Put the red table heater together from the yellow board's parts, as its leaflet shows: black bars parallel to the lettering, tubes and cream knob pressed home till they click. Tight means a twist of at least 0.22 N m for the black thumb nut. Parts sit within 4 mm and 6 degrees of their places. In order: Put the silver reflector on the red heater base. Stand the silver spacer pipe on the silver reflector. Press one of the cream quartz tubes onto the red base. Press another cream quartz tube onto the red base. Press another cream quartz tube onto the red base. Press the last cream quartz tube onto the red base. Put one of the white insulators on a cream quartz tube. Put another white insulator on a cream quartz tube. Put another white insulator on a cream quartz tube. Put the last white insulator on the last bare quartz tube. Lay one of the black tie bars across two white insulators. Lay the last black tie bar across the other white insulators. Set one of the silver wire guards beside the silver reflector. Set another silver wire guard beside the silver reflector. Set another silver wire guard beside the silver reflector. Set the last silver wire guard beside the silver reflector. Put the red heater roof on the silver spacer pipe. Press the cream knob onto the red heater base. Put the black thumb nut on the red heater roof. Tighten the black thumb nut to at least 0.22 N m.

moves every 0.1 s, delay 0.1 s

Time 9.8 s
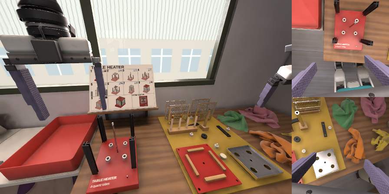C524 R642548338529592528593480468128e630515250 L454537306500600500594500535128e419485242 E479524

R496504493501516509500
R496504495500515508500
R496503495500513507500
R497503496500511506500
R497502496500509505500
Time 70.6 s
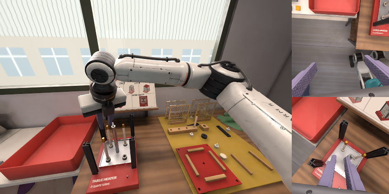C524 R461568333475591534582501557023e552516315 L396537270500600500594500535128e383499203 E479524

R550505524500511500503e540505501
R550507523500511500500e540507499
R549508523500511499500e538507497
R549509523500511499500e536510496
R550508523500511499500e535509494
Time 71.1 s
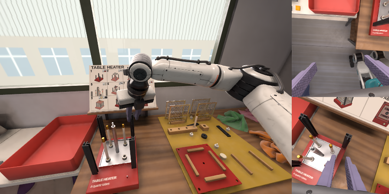C524 R488570345483591538592501540026e574519314 L396537270500600500594500535128e383499203 E479524

R550508523499511500500e534509492
R549508524500511500500e533509490
R549509523500511499500
R550508523500511499504
R550508523500511499500
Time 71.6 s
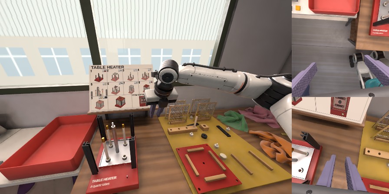C524 R515575358491591540598501521026e592525310 L396537270500600500594500535128e383499203 E479524

R550508523500511500505
R550508523500511500500e521507488
R549508523500511499505e519506488
R549507523500511499500e516506489
R549508522500511500500
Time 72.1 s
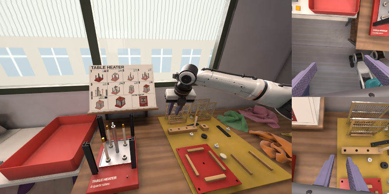C524 R542579370500591541600500500032e605530303 L396537270500600500594500535128e383499203 E479524

R550508522500511500500
R550508523500511499500
R549507523501511499500
R549507522501511499503
R548508521500511500500e504501496
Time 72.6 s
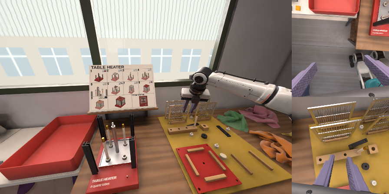C524 R569583383508591540598500479032e611534299 L396537270500600500594500535128e383499203 E479524

R543507520500510500500
R532504515501507499500
R520503510501504499500
R510501505
R502500501500501500500
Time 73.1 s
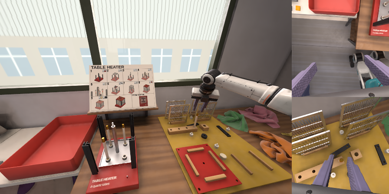C524 R590587392514591538594500465035e612535299 L396537270500600500594500535128e383499203 E479524

hold
R499500500
hold
hold
R500508500500500500496
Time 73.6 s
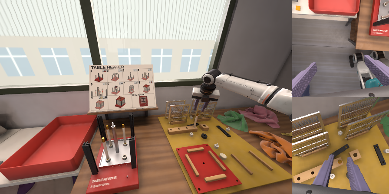C524 R590587392515591538593500464035e612535299 L396537270500600500594500535128e383499203 E479524

R500517501500500500493
R501523501
R501524500
R500520500
R500514500
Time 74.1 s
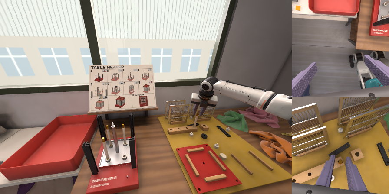C524 R590598392515591538593500464028e612538299 L396537270500600500594500535128e383499203 E479524

R500507500
R500502500
hold
R500500500500500500472
hold
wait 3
